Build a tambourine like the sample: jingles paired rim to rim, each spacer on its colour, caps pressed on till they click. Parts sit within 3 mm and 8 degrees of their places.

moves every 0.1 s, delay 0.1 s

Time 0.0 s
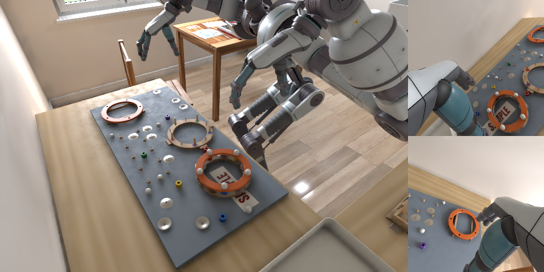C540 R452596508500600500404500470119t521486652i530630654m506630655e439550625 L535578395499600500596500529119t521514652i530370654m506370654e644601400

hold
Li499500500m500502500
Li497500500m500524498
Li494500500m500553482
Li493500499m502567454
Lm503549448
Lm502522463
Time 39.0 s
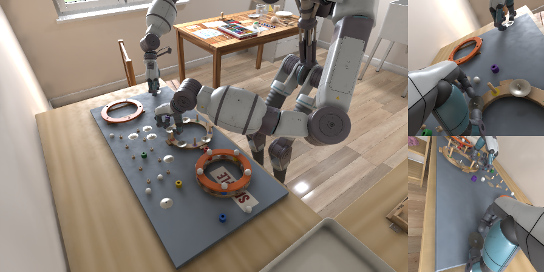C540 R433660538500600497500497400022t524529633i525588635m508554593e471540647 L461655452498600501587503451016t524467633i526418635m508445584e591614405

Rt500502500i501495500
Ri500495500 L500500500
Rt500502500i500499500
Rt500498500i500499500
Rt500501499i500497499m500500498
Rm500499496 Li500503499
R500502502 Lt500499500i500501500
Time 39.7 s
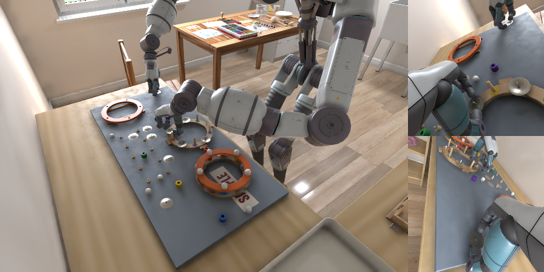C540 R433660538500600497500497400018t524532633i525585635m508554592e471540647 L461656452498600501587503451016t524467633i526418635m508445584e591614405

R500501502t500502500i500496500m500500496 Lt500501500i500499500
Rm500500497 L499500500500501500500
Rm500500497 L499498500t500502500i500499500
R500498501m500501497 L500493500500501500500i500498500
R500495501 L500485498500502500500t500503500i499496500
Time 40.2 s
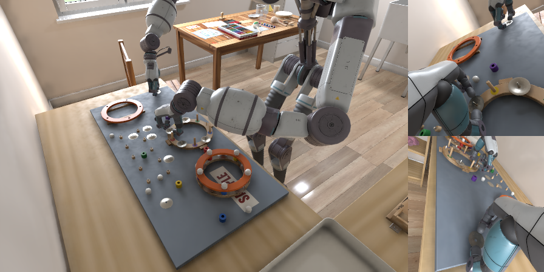C540 R433660538500600497500497400017t524532633i525584635m508554586e471540648 L461656452498600501586503450017t524469633i526417635m508445584e591614405

R501490500t501503499i501496499 L500474490500505500500t500503500i499495500m500500504
R502485499 L500467480500508500500t500501500i500498500m500501506
R506475493500501500500t500503499 L502470465500510500500t500502500i500497500m500500507
R512468485500502500500 L502478453500511500500
R520470475500502500500 L503487444500511499500m500500503
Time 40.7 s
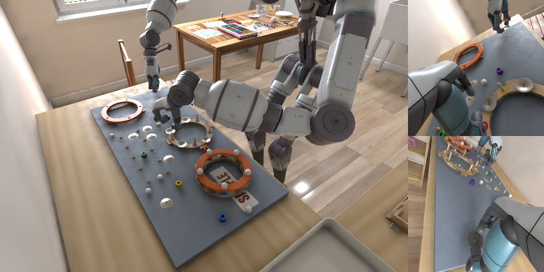C540 R434653537500600497500497400016t525532633i526583635m508555584e473539650 L461643444497600501581503441022t524472633i525412635m508446590e590607399

R528477466500502500500e494493494 L503494444501511499500
R534487460500502500500e487496485 L502505447501511499500
R535493458500503500500e483498480 L501512455500510500500
R536499459500503499500e481503476 L501517471500507500500
R535499458e481507475 L501514487500504500500
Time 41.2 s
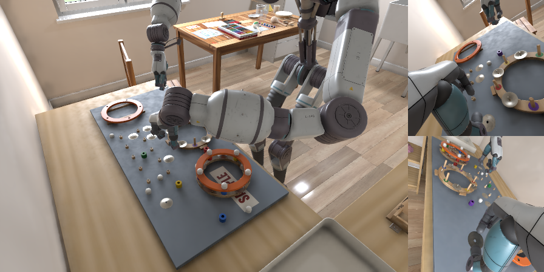C540 R449643521499600498496498400016t524533633i526583635m508555584e469536646 L463642418498600502568503427025t524473633i525410635m508446593e590599392

R536499459499502500500e481510471 L501509497
R537500459499503500500e481513469 L500503500499501499500
R537500458499503500500e481515467 L500501500
R536500458499502500500
R535500458499502500500
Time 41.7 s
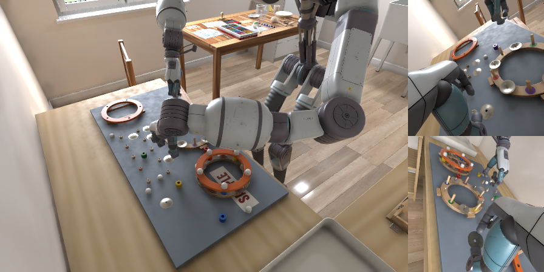C540 R468643500500600498491498400016t524533633i526583635m508555584e459541630 L463646414498600502565503424025t524473633i525410635m508446593e589600393

R536501459500503500500
R536500459500503500500e485523456
R536500459499502500500e487522453
R536500458499502501500e489523450
R535502459499502501500e491525449
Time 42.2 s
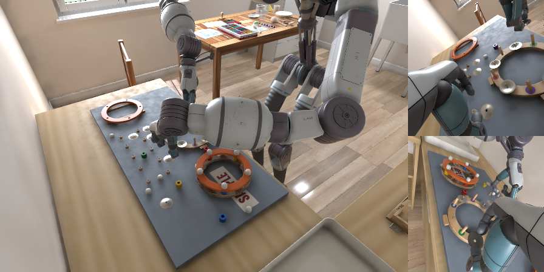C540 R486643478500600498487498401016t524533633i526583635m508555584e451553609 L463646414498600502565503424025t524473633i525410635m508446593e589599393

R530509465499502500500e495525455
R523516474500502500500
R513517486
R506515495
R501510500
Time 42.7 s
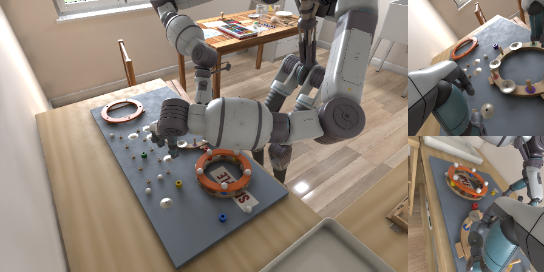C540 R500648463500600498484498401016t524533633i526583635m508555584e449564588 L463646414498600502565503424025t524473633i525410635m508446593e589600392

hold
R500500500499500500500
hold
hold
R499501502 L500507501
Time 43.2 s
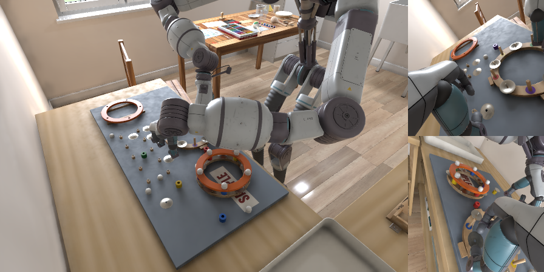C540 R500650463500600497483497401016t524533633i526583635m508555584e449567588 L463646414498600502565503424025t524473633i525410635m508446593e589600393

R499503503 L501516502
R499504502 L501525502
R499504501 L500528501
R499504500 L500525500
R500505500t501503499 L501519500
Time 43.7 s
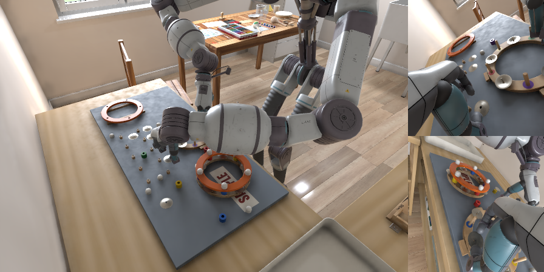C540 R499651463500600497483497401016t524533633i526583635m508555584e450567589 L463655415498600502565503424025t524473633i525410635m508446593e589603395

R500506500 L500511500
R500507500 L500506500t500498500i500502500
R500507500 L500504500t500495500i500505500
R500507500
R500505500
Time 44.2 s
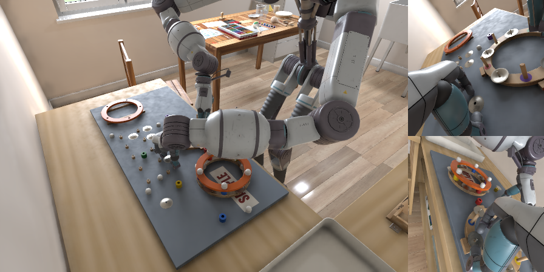C540 R499654463500600497483497401016t525533633i526583635m508555584e450569589 L463660415498600502565503424023t524472633i525411635m508446593e589605396

Li500505500
hold
Lt500497500i501504500
Lt500496500i500504500
Li500501500
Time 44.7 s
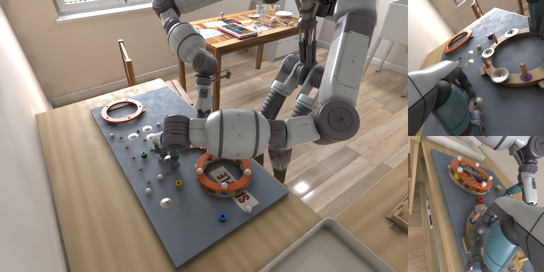C540 R500656463500600497483497401016t525533633i526583635m508555584e451570589 L463660415498600502565503424018t524470633i526417635m508446593e589605396

Ri500497499 Lt500499500
Rt500501500i500499500 L500503500t500497499i500503499m500500497
Rt500499500i500501500 L500502500t501495498i501505498m500501496
R499500500500499500500 L499499500
R499499500t500498500i500501500 L499496500i501507498m500500496e501496497
R499493500i500502500 L500492500t500495498m500500496e502495496
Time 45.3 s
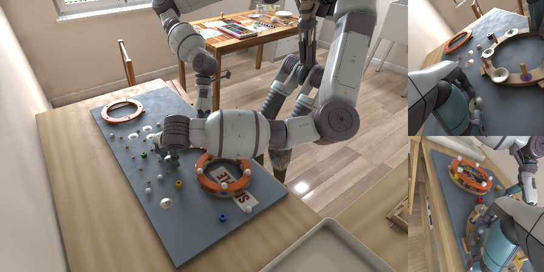C540 R499656463500600497484497401017t525532633i526584635m508555584e451570589 L463660415499600502565502424017t524469633i526417635m508447589e589604396

R499486501t500496500i499505500m500500504e497488500 L500488500500499501500t500496498i501506498m500500496e502495496
R494475505m500500506e495479506 L500483504500498500500t500498499i501504499m500500496
R487466510t500499500i500501500m500500507 L500478509500497500500
R477465519t500498500i500502500 L499475518500497500500m500499498
R468470527 L498477527500496500500m500499500
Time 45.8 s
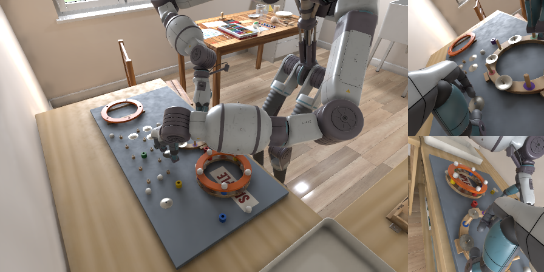C540 R497646465499600497484497401023t525528633i525588635m508555590e449562592 L463652416498600502567503425017t524469633i526417636m508446583e590602394

R462477532m500500501e505467544 L497481535500496500500
R460483534501501500500e508469544 L498488539500496500500
R459488534m500500501e511473543 L498493540501496500500t500497499i500505498m500499499
R458491534e513477542 L498497540501496500500m500499497
R457495535e515481540 L498502540500496500500t500496498i501506497
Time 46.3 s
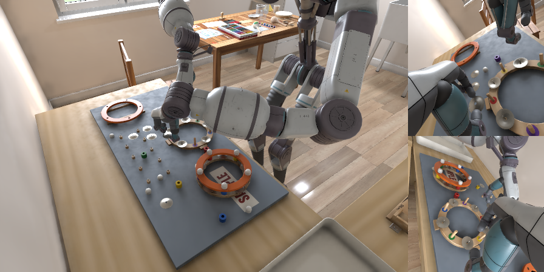C540 R478635481499600497484497401025t525526633i525590635m508555592e452547614 L462644433498600502572503430017t524469634i526417636m508445583e589603395

R459496534e515482536 L498506539500496500500t500495498i501507497m500500497
R464496530 L498510531500496501500
R469499525 L500518521500497500500t500496498i501506498
R475500520 L500517510t500498499i500504499
R480500516 L499511503m500500502
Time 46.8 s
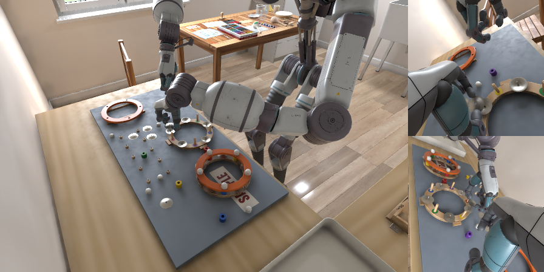C540 R459633497499600497484497401025t525526633i525590635m508555593e459539631 L461648450498600501576502436018t524469634i526417635m508444579e588609401

R489500509500501500500 L500506500m500500503
R496500503 Lm500501504
hold
hold
L500502501500499500500
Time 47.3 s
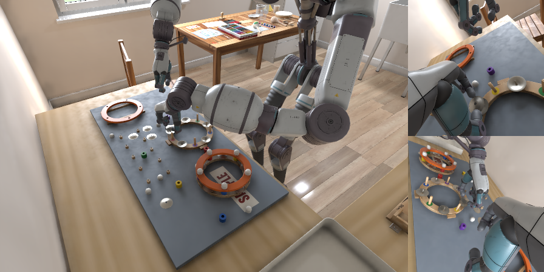C540 R453633501499600497483497402025t525526633i525590635m508555593e461538635 L461651451498600501577503436017t524469634i525417636m508445583e588610402

L500503502
L500504502
L500504500
L500504500
L500504500
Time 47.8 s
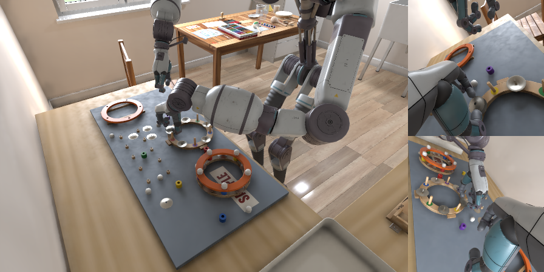C540 R453633501499600497483497402025t525526633i525590635m508555593e461538635 L461653452498600501577503437017t524469634i525417636m508446583e588611403

L500503500
L500503500
L500503500
L500503500
hold
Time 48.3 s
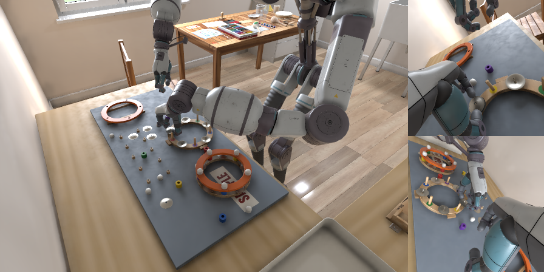C540 R453633501499600497483497402025t525526633i525590635m508555593e461538635 L461655452498600501577503436017t524469634i525417636m508446583e588611403

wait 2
Lt500499499i500502499
Lt500501500i500501500
L500500500500499500500i500499500
L500499500
L501494500t500502500i500496500m500500502
R499500499 L501487498t500504500i499495500m500500505
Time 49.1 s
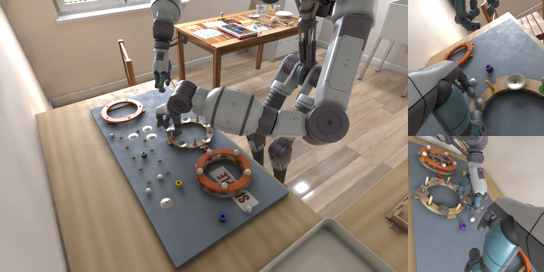C540 R453633501499600497483497402025t525526633i525590635m508555593e461538635 L461655452498600502578503437018t524469634i525416636m508446583e589612403

R497500495500498500500 L503477494t500503500m500500507
R493500489500496500500 L507469488t500500499i500499500m500500506
R487500478500492500500e485494474 L514467478t500501499i500498499m500500504
R481500467501489500500 L521471469t500501500m500500503
R476500459501486500500 L525478461
